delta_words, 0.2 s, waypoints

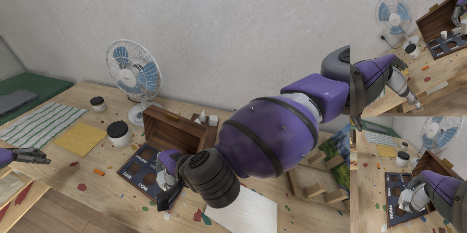R -33 409 164, -19 98 -9, -40 1 92, 33, tips 15 23 124, 24 71 125, 6 71 125, -10 42 57. L -389 347 131, 0 100 0, -29 0 -96, 96, tips 15 12 123, 21 -106 124, 4 -106 125, -13 -107 122. Base. Head 0 43. Camera 672, 0 68 73, 100 0 0

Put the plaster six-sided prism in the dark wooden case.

R right 5 down 24 near 5 tipnear 1 ccw 3 tipleft 3 close 15t501518496i499491498m499491497r500499501 L down 1 tipaway 0 B500500500
